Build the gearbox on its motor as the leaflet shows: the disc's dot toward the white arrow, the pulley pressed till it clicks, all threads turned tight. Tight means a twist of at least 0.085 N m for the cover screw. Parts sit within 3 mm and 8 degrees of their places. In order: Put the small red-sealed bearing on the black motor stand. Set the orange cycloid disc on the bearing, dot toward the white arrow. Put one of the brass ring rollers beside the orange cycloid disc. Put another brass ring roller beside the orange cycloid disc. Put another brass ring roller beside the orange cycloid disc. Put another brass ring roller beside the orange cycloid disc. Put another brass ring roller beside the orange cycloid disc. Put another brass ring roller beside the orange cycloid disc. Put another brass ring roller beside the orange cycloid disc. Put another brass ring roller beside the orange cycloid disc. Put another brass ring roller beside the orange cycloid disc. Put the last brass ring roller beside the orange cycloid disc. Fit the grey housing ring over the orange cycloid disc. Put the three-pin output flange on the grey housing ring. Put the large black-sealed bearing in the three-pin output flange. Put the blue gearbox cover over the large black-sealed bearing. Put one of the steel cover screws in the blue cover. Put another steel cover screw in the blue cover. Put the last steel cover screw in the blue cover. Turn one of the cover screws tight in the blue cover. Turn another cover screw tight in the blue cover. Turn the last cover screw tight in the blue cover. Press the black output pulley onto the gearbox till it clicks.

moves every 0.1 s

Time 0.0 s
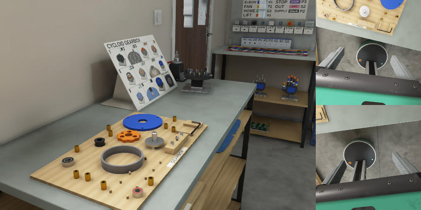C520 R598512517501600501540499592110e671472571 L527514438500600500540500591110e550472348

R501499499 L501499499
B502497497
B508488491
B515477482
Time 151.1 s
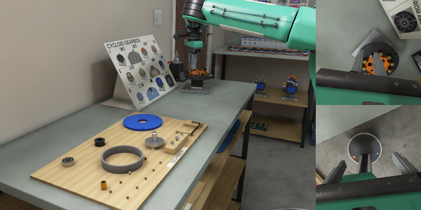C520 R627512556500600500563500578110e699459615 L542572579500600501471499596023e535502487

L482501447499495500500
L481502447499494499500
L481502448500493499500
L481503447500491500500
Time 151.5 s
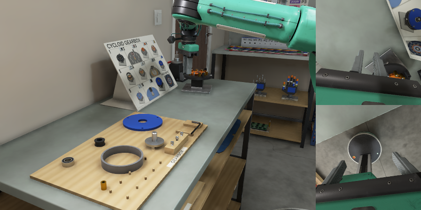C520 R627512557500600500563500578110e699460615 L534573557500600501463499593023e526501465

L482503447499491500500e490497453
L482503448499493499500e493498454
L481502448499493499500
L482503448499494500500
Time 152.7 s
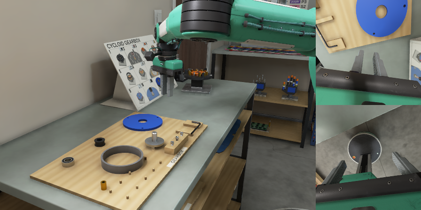C520 R627512556500600500563500578110e699460615 L509578490500600500437500578023e528507399

L483503449500494500500e517509462
L483502449500494500500e519510462
L483503449499494500500
L482503449499494500500
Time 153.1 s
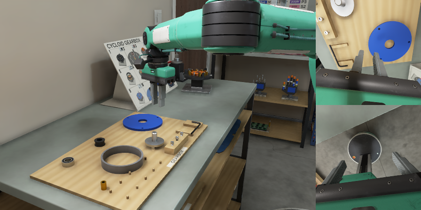C520 R627512556500600500563500578110e699460615 L501579468500600500430500572023e537511382

L482503449500493500500
L483502450500494501500
L483502449499494501500
L483502449499494500500
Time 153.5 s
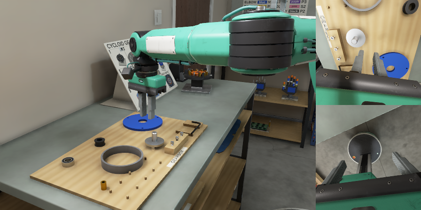C520 R627512556500600500563500578110e699460615 L493581445500600501424499565023e547517369

L482503448499494500500
L482503449500494500500
L482502450500494500500
L483502449499494501500
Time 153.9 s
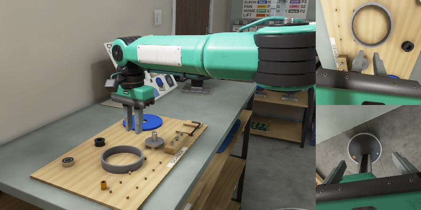C520 R627512556500600500563500578110e699460615 L484582423501600501418500558023e554521361

L483502451499493501500
L485502454500492500500
L487502461500492500500
L489502467499493501500e503504499
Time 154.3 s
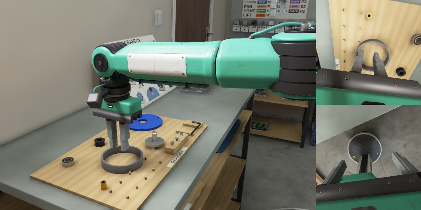C520 R627512556500600500563500578110e699460615 L477584403501600501412500548023e559523358

L491503473499495501500e501503500
L491504473e500501501
L491507473e499500502
L493512476e498501502
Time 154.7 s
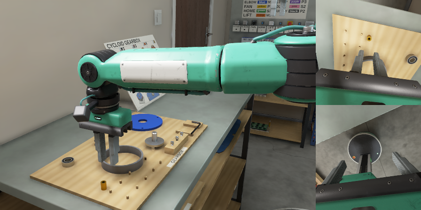C520 R627512556500600500563500578110e699460615 L472587391500600500410500544023e559524358

L495515481
L498512490
L500507497
L501502500
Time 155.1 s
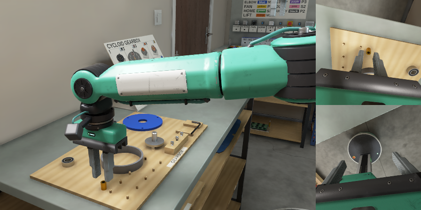C520 R627512556500600500563500578110e699460615 L470592386500600500410500544023e559524358

hold
hold
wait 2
L502498502
L502498503
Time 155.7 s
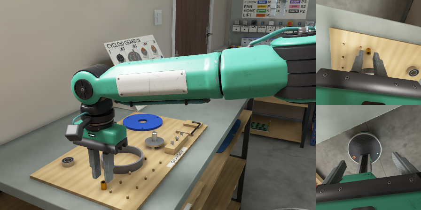C520 R627512556500600500563500578110e699460615 L470593386500600500410500544023e559524358

hold
hold
hold
L501503500
